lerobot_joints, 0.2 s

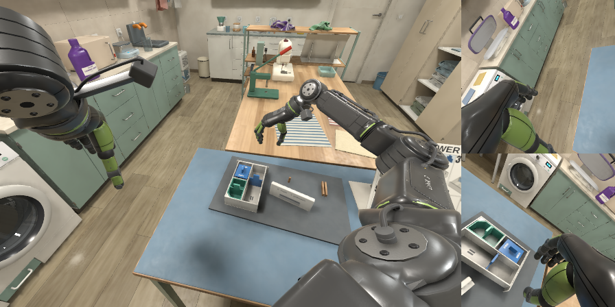R joints 47 74 -35 77 103 -74 -48, 479 -481 200, 0 0 -100, 74 67 0, 50, tips 15 14 124, 21 79 125, 4 79 125, -13 80 122, -27 81 110. L joints 114 19 -81 109 79 -98 88, 427 -5 387, 0 0 -100, -100 0 0, 96, tips 15 12 123, 21 -106 124, 4 -106 125, -13 -107 122, -28 -104 102. Torso joints 451. Base. Camera 93 -49 628, 63 -42 -66, -55 -83 0
{"right_j1.pos": 46.6, "right_j2.pos": 74.2, "right_j3.pos": -35.3, "right_j4.pos": 76.8, "right_j5.pos": 103.1, "right_j6.pos": -73.6, "right_j7.pos": -47.5, "right_grip.pos": 52, "right_thumb_x.pos": 15.0, "right_thumb_y.pos": 14.0, "right_thumb_z.pos": 124.1, "right_index_x.pos": 21.3, "right_index_y.pos": 78.9, "right_index_z.pos": 125.3, "right_middle_x.pos": 3.7, "right_middle_y.pos": 79.1, "right_middle_z.pos": 125.0, "right_ring_x.pos": -12.7, "right_ring_y.pos": 79.7, "right_ring_z.pos": 122.0, "right_little_x.pos": -27.3, "right_little_y.pos": 81.4, "right_little_z.pos": 109.6, "left_j1.pos": 113.8, "left_j2.pos": 18.5, "left_j3.pos": -81.3, "left_j4.pos": 108.6, "left_j5.pos": 79.4, "left_j6.pos": -98.1, "left_j7.pos": 88.4, "left_grip.pos": 100, "left_thumb_x.pos": 15.0, "left_thumb_y.pos": 12.0, "left_thumb_z.pos": 123.1, "left_index_x.pos": 21.1, "left_index_y.pos": -105.6, "left_index_z.pos": 124.2, "left_middle_x.pos": 4.0, "left_middle_y.pos": -106.2, "left_middle_z.pos": 125.3, "left_ring_x.pos": -12.6, "left_ring_y.pos": -106.9, "left_ring_z.pos": 121.5, "left_little_x.pos": -28.2, "left_little_y.pos": -104.4, "left_little_z.pos": 102.2, "t1.pos": 451.1, "forward.pos": 0.0, "left.pos": 0.0, "turn_left.pos": 0.0}

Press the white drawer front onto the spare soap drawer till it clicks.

{"right_j1.pos": 44.8, "right_j2.pos": 74.2, "right_j3.pos": -34.6, "right_j4.pos": 75.2, "right_j5.pos": 107.1, "right_j6.pos": -77.6, "right_j7.pos": -57.9, "right_grip.pos": 45, "right_thumb_x.pos": 15.0, "right_thumb_y.pos": 18.9, "right_thumb_z.pos": 124.1, "right_index_x.pos": 21.3, "right_index_y.pos": 76.4, "right_index_z.pos": 125.3, "right_middle_x.pos": 3.7, "right_middle_y.pos": 77.7, "right_middle_z.pos": 125.0, "right_ring_x.pos": -12.7, "right_ring_y.pos": 76.8, "right_ring_z.pos": 122.0, "right_little_x.pos": -27.3, "right_little_y.pos": 78.5, "right_little_z.pos": 109.6, "left_j1.pos": 113.8, "left_j2.pos": 18.4, "left_j3.pos": -81.3, "left_j4.pos": 108.5, "left_j5.pos": 79.4, "left_j6.pos": -98.1, "left_j7.pos": 88.5, "left_grip.pos": 100, "left_thumb_x.pos": 15.0, "left_thumb_y.pos": 11.9, "left_thumb_z.pos": 123.1, "left_index_x.pos": 21.1, "left_index_y.pos": -105.6, "left_index_z.pos": 124.2, "left_middle_x.pos": 4.0, "left_middle_y.pos": -106.2, "left_middle_z.pos": 125.3, "left_ring_x.pos": -12.6, "left_ring_y.pos": -106.9, "left_ring_z.pos": 121.5, "left_little_x.pos": -28.2, "left_little_y.pos": -104.3, "left_little_z.pos": 102.2, "t1.pos": 451.1, "forward.pos": 0.0, "left.pos": 0.2, "turn_left.pos": 0.0}
